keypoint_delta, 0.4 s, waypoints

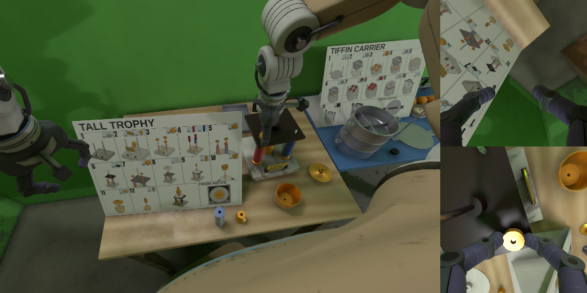R 127 446 365, 6 100 6, -13 6 -99, 20, tips 0 -19 145, 0 18 146. L -302 353 188, -18 98 12, -52 1 -85, 45, tips 0 31 146, 0 -30 146. Base. Camera 623, 0 81 59, 100 0 0

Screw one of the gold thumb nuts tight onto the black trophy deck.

R500500499518500474484499528t500511496i500482493 L500500500498500496502500504i500500500 B500500500
